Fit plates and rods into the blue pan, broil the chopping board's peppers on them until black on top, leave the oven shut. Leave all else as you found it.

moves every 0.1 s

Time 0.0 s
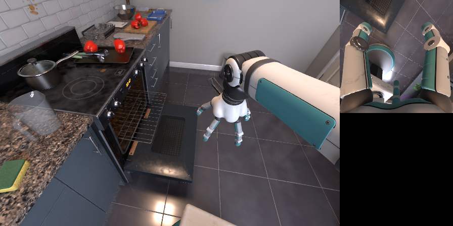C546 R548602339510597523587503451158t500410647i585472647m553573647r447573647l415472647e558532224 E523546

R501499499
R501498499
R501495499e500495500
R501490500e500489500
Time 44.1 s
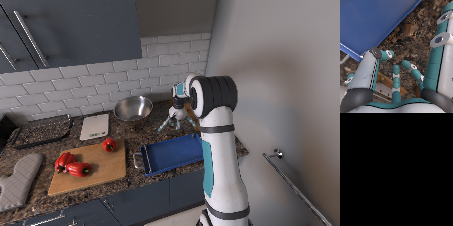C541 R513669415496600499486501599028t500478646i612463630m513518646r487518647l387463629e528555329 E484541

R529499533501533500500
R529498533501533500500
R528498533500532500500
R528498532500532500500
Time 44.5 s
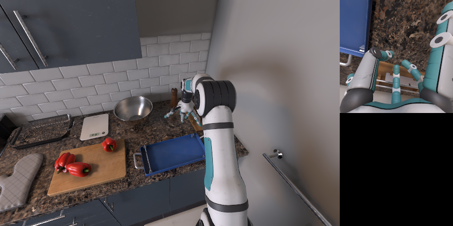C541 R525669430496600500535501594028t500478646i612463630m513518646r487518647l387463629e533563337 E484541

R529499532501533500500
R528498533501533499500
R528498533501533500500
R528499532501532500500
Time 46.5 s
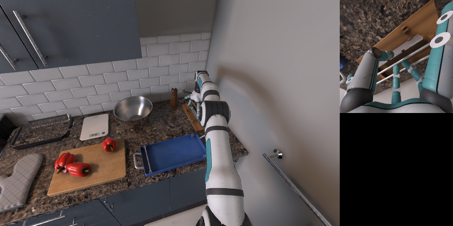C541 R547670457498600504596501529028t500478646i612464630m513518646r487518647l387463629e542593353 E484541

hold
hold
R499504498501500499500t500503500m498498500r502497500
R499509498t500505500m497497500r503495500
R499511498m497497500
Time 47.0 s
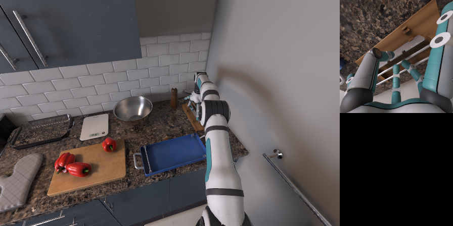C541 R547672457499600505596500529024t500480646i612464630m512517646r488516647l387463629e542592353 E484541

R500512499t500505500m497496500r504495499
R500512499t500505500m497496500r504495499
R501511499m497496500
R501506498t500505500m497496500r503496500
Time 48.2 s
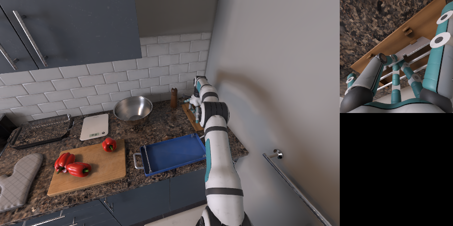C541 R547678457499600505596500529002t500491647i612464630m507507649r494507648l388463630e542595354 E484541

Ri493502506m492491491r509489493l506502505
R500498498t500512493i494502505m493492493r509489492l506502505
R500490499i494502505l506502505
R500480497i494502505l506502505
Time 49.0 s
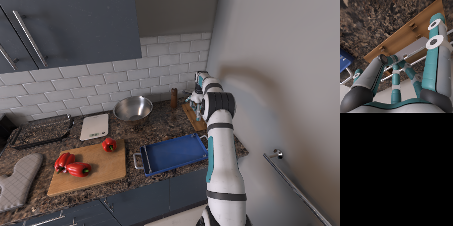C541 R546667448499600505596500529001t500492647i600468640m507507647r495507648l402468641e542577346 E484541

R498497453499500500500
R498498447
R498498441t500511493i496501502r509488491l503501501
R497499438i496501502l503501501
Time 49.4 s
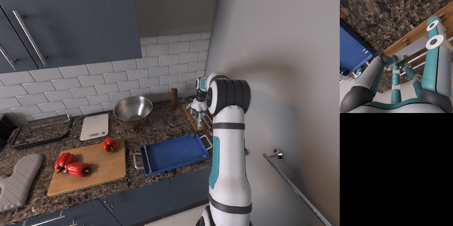C541 R545666426499600505596500529001t500492647i595469642m507507647r495506648l406470643e541558331 E484541

R497501438499499500500
R497503438i496501502l503501501
R498503440
R498503446
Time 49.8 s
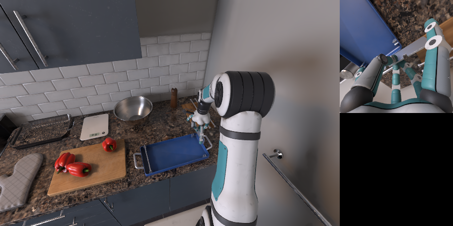C541 R544667400499600505595499530001t500491647i591470645m507507647r495506648l410471644e540545315 E484541

R498505456
R499508471
R500508484
R501504493
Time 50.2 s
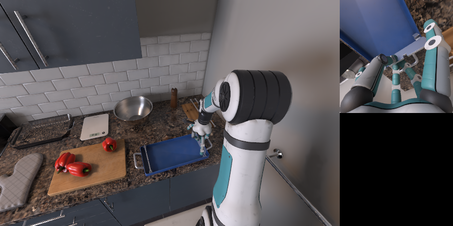C541 R543671387499600504595500530001t500491647i590470645m507507647r495506648l411471645e540541308 E484541

hold
hold
hold
hold
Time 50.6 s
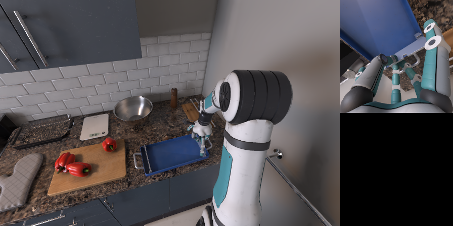C541 R544671386499600504595500530001t500491647i590470645m507507647r495506648l411471645e540541307 E484541

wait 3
R500499499
R501500500500499500500
R502502500499498500500
R502503500499498500500
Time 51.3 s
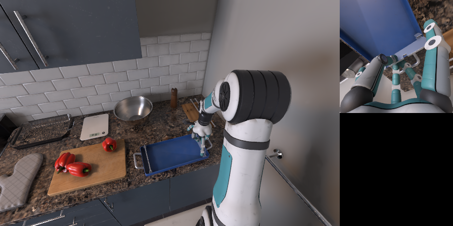C541 R544672387499600503595500531001t500491647i590470645m507507647r495506648l411471645e540541308 E484541

R502503500
R501503500
R501503499
R500504499t500510494i499501500r509487491
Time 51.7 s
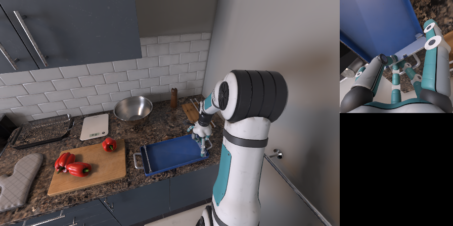C541 R544674387499600503595500532001t500491647i590470645m507507647r495506648l411471645e540542310 E484541

R500504499
R500504499
R501503499
R501503499
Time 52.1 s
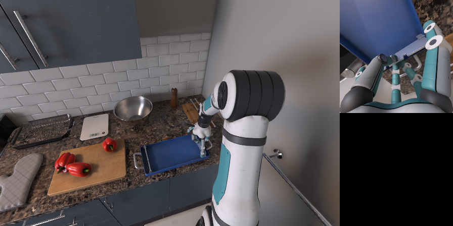C541 R544676387499600503595500532001t500491647i589471645m507507647r494506648l411471645e540543311 E484541

R501503499
R500503499
R500504499
R500504499
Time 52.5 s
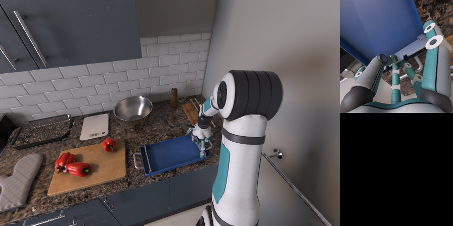C541 R544678387499600503595500532001t500491647i589471645m507507647r494506648l411471645e540544313 E484541

R501503499
R501502499
hold
hold
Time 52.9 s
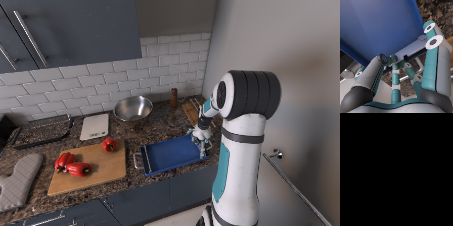C541 R544679387499600503595500532001t500491647i589471645m506506647r494506648l411471645e540544313 E484541

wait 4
Rt500507496m495495496r506491494
R500499499t500502499m499499499r501498499
R500498499t500499500m500501500r500501500
R500496499m500501500
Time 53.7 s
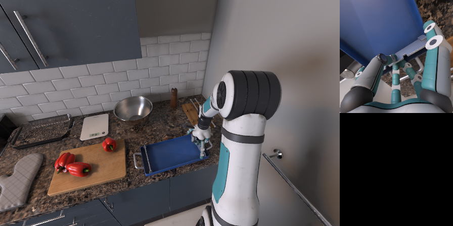C541 R544679387499600503595500532005t500489647i589471645m507508647r494507649l411471645e540544313 E484541

R501489499t500499500m500501500r500501499
R501482502m500501500r499501499
R503480516500500499500t500496499m502503499r498502499
R505482533500500497500t500493499i510497495m503505499r496507499l490497495
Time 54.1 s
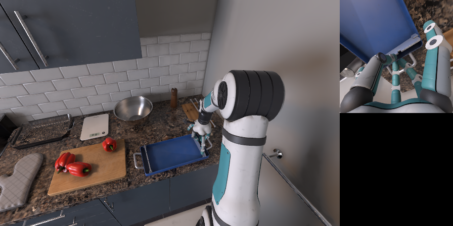C541 R545672392500600503595499532008t500487647i589471645m508509647r492508648l410471645e540543312 E484541

R508490548500500496500t500491499i513496492m505508499r495509499l484495491
R509496555501501496500t500490500i513496492m506510500r494510499l486496492
R510499558501501496500t500489500i513496491m506510500r493510500l488496491
R510499559501501495500t500493500r495507500l491497492
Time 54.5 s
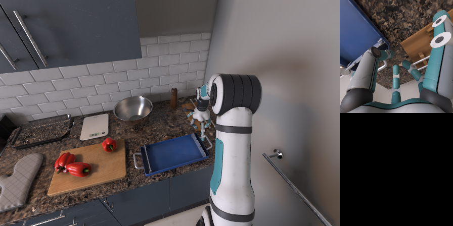C541 R549670416506600503595493531032t500475646i605466635m514519646r486519646l394466635e540552325 E484541

R509500559501501495500i507497495l492497493
R509500558502501496500i506498495
R509499554502501496500
R508499550502501496500
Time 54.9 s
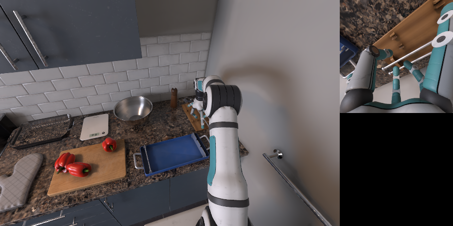C541 R552671440513599504595487529038t500473646i612464630m516522646r484522646l387463629e540569341 E484541

R507499544502500496500
R506499538502500497500
R505499533501500497500
R504502525
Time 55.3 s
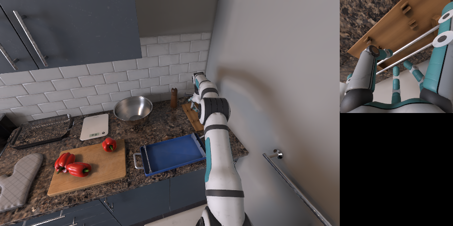C541 R555671456517598504594482529038t500473646i613464629m516522646r484522646l387463629e540588352 E484541

R503506517501500499500
R502504509
R501501502501500499500
R500498499
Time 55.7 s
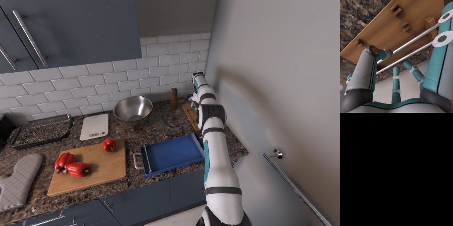C541 R556673460518598505594481529038t500473646i613464629m516522646r484522646l387463629e540599355 E484541

hold
hold
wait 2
R500504498t500502500m499499500r502498500
R500510498501501501500t500504500m497497500r503496500
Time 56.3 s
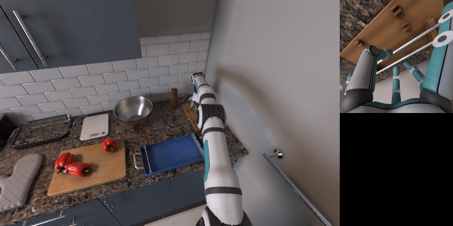C541 R556673460519598505594481529038t500473646i613464629m516522646r484522646l387463629e540598355 E484541

R500514498t500504500
R501513498t500504500m498497500r503496500
R500513499t500504500m498496500r503496500
R500512498t500504500m498496500r503496500
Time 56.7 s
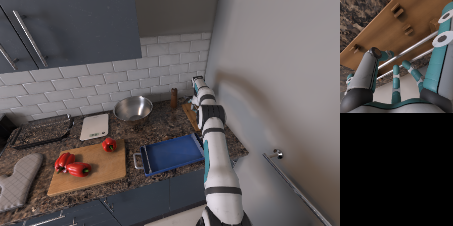C541 R556680460518598506594481528028t500478646i613464629m513518646r487517647l387463629e541600356 E484541

R500507498t500504500m497496500r503496500
Rt500504500m497496500r503496500
Rt500504500m497496500r503496500
R500499499t500504500m497496500r503496500
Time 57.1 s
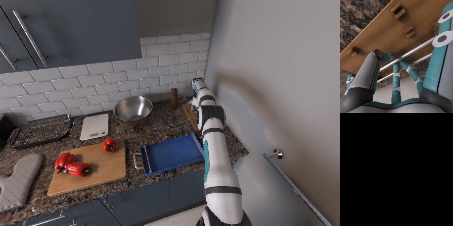C541 R556682459518598506594481528017t500483646i613464629m510514647r491513647l387463629e541600356 E484541

Rt500504500m497496500r503496500
Rt500504500m497496500r504495500
Rt500505500m497496500r504495499
Rt500505500m497496500r502498499
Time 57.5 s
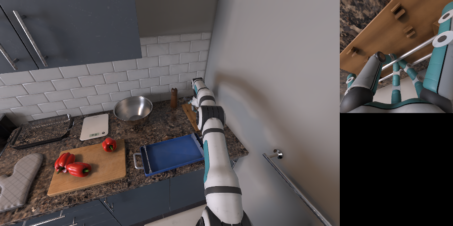C541 R556682460518598506594481528008t500488647i613464629m508510647r493509648l387463629e541601356 E484541

Rt500499500m496495500r501499499
Rt500503498m498497498r503496497
Rt500507495i497501503m496495495r506492495l503501503
Rt500512493i494502505m494492493r508490493l506502505
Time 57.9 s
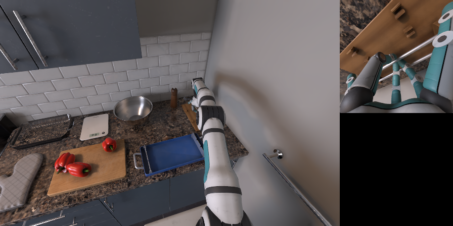C541 R556682460518598506594481528006t500488647i612464630m507508647r493508647l388464629e541601356 E484541

Rt500512493l506502505
Ri494502505l506502505
Rt500511494i494502505l506502505
Ri494502505r506490494l506502505
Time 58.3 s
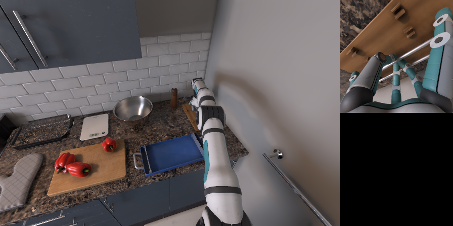C541 R556682460518598506594481528005t500489646i605466636m507508647r494508647l395466636e541601356 E484541

Ri494502504l506502504
Ri494502504l506502504
Ri494502504l507502504
R500497498i494502504l507502504
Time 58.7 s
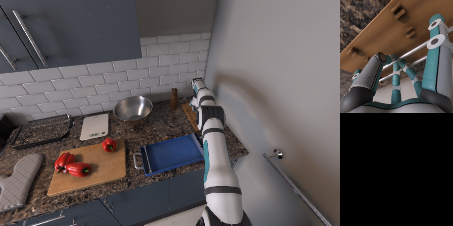C541 R556682460518598506594481528005t500489646i598468641m507508647r494508647l402468641e541601356 E484541

R500489498
R499479497500499500500l505502503
R494472489500494500500
R488471480500489500500
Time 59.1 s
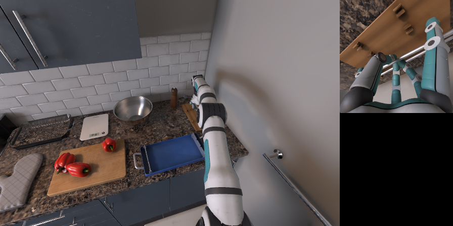C542 R555675458518598506593481531005t500489646i594470644m507508647r494508647l408470644e540593353 E484541

R483479472500485500500
R480492467500483500500
R478498463500480500500
R475498459500478500500
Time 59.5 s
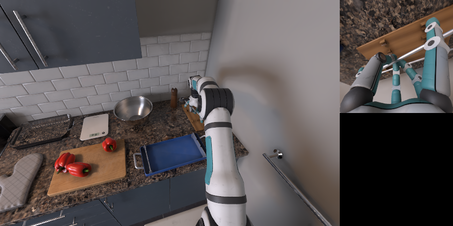C541 R546670445516598511582481554005t500489646i594470644m507508647r494508647l409471645e537571343 E484541

R474498456500476500500
R473499456499475500500
R473499456499475500500
R474499456499476500500
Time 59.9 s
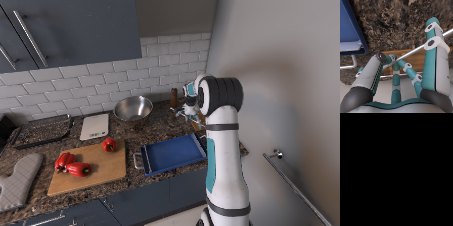C541 R534670427511598516557480580005t500489646i594470644m507508647r494508647l409471645e533556329 E484541

R474498456499476500500
R474498456499476500500
R473498457500476500500
R473499457500475501500
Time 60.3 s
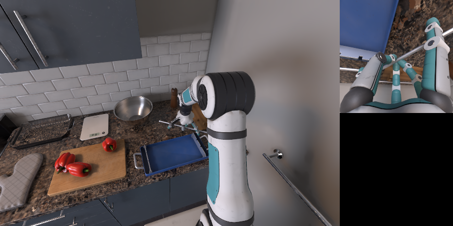C541 R522669408505598519524480595005t500489646i594470644m507508647r494508647l409471645e531546316 E484541

R474499457499475501500
R475499457499476500500
R475498458499477500500
R477498462500479500500
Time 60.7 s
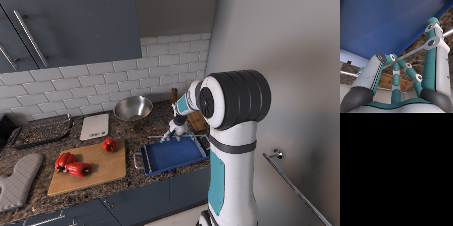C541 R511669390498598519489481597005t500489646i594470644m507508647r494508647l409471645e529540304 E484541

R482501470500483500500
R489505480499488501500
R495505489499494501500
R499502496
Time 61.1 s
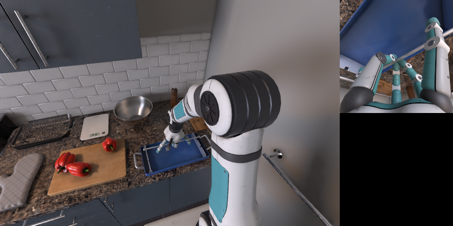C541 R505671381494598519470481594005t500489646i594470644m507508647r494508647l409471645e529538300 E484541

Rm495493495r506489493l501500500
hold
hold
hold
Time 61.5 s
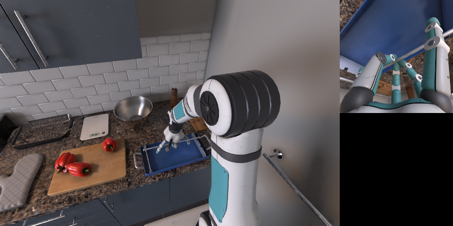C541 R505671381494598518470481594005t500489646i594470644m507508647r494508647l410471645e529538300 E484541

hold
hold
hold
hold
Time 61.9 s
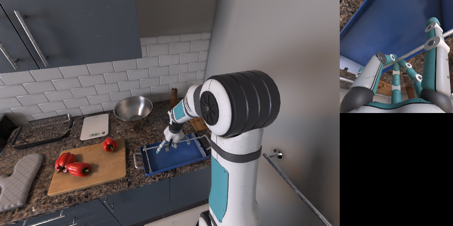C541 R505671381494598518471481594005t500489646i594470644m507508647r494508647l410471645e529538300 E484541

hold
hold
R502503500501498498500
R502507500501497497500
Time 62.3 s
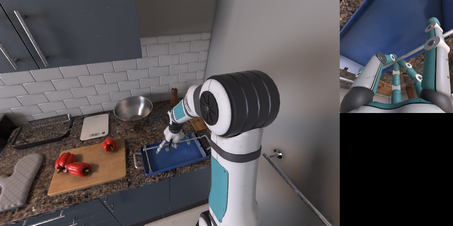C541 R505672381495598519469481593005t500489646i594470644m507508647r494508647l410471645e528538300 E484541

R501510499
R501511499500500499500
R501511499
R501509499
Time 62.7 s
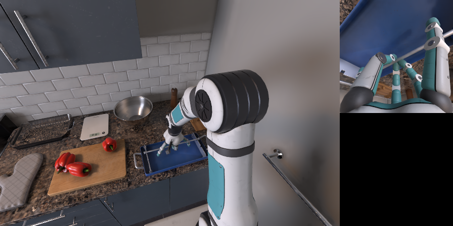C541 R505677381497598519468481593005t500489647i594470644m507508647r494507647l410471645e527540304 E484541

R501506499
hold
hold
hold
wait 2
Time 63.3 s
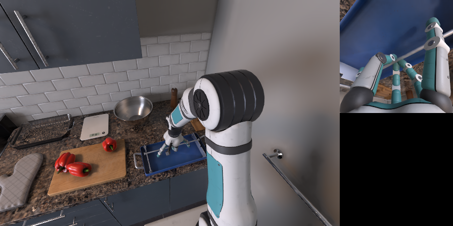C541 R505679381497598519468481593005t500489646i594470644m507508647r494507647l410471645e527541305 E484541

hold
R501498499t500506497m498496498r503494497
Rt500499500m500499500r500499500
R501497499m500501500r500501500
R501496499m500501499r500501499
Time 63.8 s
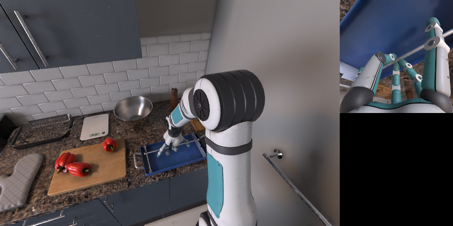C541 R505679381497598519468481593008t500487647i594470644m507509647r493509648l410471645e527540305 E484541

R501489499t500500499m500501499r500501499
R503482502500499500500t500499499m501501499r499501499
R512480514498493499500t500495500i505498497m503504500r496505500l493498497
R522483528496485497500t500492500i510496493m504507500r495507500l487496492
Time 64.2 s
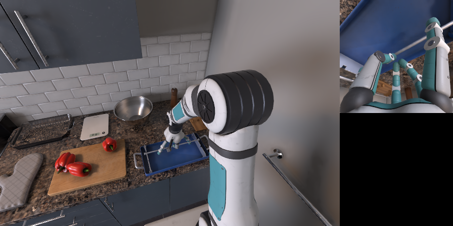C541 R507672384497598518464482591011t500486646i594470643m508510646r492510647l409470644e528539303 E484541

R530491540494479497500t500490500i510496493m506509500r494509500l487496492
R535497547493475496500t500489500i510497493m506510500r494510500l488496491
R537500550493474495500t500493500i510497492l489496492
R537499549494474494500i508498493l491497493
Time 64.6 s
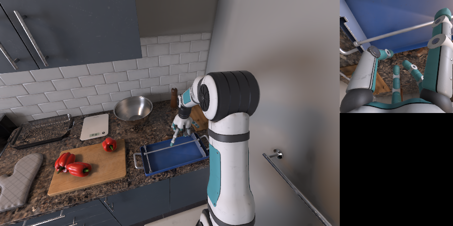C541 R520670402498600507433494574034t500474646i607465634m514520646r486520647l394466635e531546317 E484541

R536499548495473494500l494498495
R536499548495473494500i504499496
R536500548496474493500i502499498l498499498
R536500549497474492500
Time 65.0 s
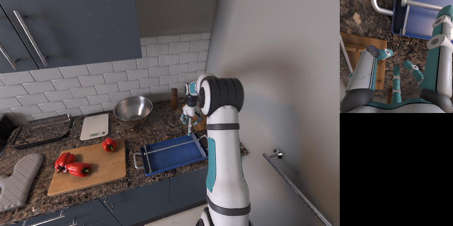C541 R536670423506600499410506543038t500473646i609465633m516522646r484522647l389464631e535560334 E484541

R536499549498474492500
R535499548499474492500i504499496l499500499
R535499548500474491500
R534499547500474491500
